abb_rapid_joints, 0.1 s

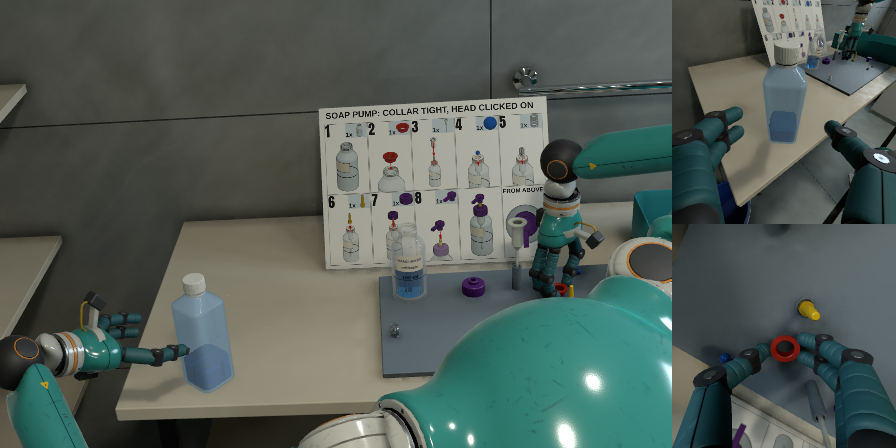R joints 133 109 -115 114 -81 74 111, 425 -433 827, 0 0 -100, -12 99 0, 28, tips 0 -23 145, 12 22 146, -12 22 147. L joints 64 48 10 80 -77 89 -145, 608 229 931, 22 -90 -37, -97 -23 -1, 90, tips 0 54 145, 12 -53 147, -12 -53 146. Torso joints 356. Base. Camera -578 674 1768, 73 -48 -48, -58 -81 -7
T_ROB_R: MoveAbsJ [133.3,109.4,-114.8,114.1,-80.9,74.3,111.0], vmax, fine, tool0;
T_ROB_R: g_MoveTo 28.2;
T_ROB_R: Set_thumb [0.0,-23.2,145.2];
T_ROB_R: Set_index [11.5,22.2,146.3];
T_ROB_R: Set_middle [-11.5,22.1,146.5];
T_ROB_L: MoveAbsJ [63.7,48.3,9.6,80.2,-77.3,89.0,-145.4], vmax, fine, tool0;
T_ROB_L: g_MoveTo 90.2;
T_ROB_L: Set_thumb [0.0,54.3,145.3];
T_ROB_L: Set_index [11.5,-52.8,146.6];
T_ROB_L: Set_middle [-11.5,-53.2,146.4];
Set_torso [355.9];
Set_base [0.0,0.0,0.0];

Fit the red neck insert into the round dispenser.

T_ROB_R: g_MoveTo 22.0;
T_ROB_R: Set_thumb [0.0,-21.7,145.2];
T_ROB_R: Set_index [11.5,20.7,146.3];
T_ROB_R: Set_middle [-11.5,17.2,146.6];
T_ROB_L: g_MoveTo 91.0;
T_ROB_L: Set_thumb [0.0,55.0,145.5];
T_ROB_L: Set_index [11.5,-53.3,146.7];
T_ROB_L: Set_middle [-11.5,-53.4,146.4];
Set_base [0.0,0.2,0.0];
